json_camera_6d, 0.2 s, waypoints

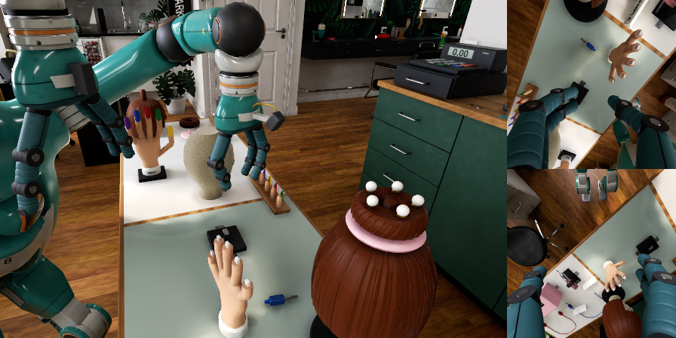R -217 1 397, -2 88 47, 32 -44 84, 126, tips 0 -75 146, 12 74 147, -12 74 147. L -25 10 556, -2 88 47, -67 34 -66, 42, tips 0 33 146, 12 -27 147, -12 -27 147. Camera 533, 2 -88 -47
{"right": {"position": [-0.217, 0.001, 0.397], "rotation": [-0.947, -0.166, 0.274, 0.319, -0.443, 0.838], "gripper": 0.126, "thumb": [0.000, -0.075, 0.146], "index": [0.012, 0.074, 0.147], "middle": [-0.012, 0.074, 0.147]}, "left": {"position": [-0.025, 0.010, 0.556], "rotation": [0.743, 0.327, -0.584, -0.669, 0.340, -0.662], "gripper": 0.042, "thumb": [0.000, 0.033, 0.146], "index": [0.012, -0.027, 0.147], "middle": [-0.012, -0.027, 0.147]}}

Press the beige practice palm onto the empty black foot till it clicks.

{"right": {"position": [-0.217, 0.001, 0.397], "rotation": [-0.947, -0.166, 0.274, 0.320, -0.443, 0.837], "gripper": 0.126, "thumb": [0.000, -0.075, 0.146], "index": [0.012, 0.074, 0.147], "middle": [-0.012, 0.074, 0.147]}, "left": {"position": [-0.026, 0.027, 0.537], "rotation": [0.701, 0.347, -0.623, -0.713, 0.319, -0.625], "gripper": 0.020, "thumb": [0.000, 0.018, 0.141], "index": [0.012, -0.013, 0.143], "middle": [-0.012, -0.013, 0.143]}}
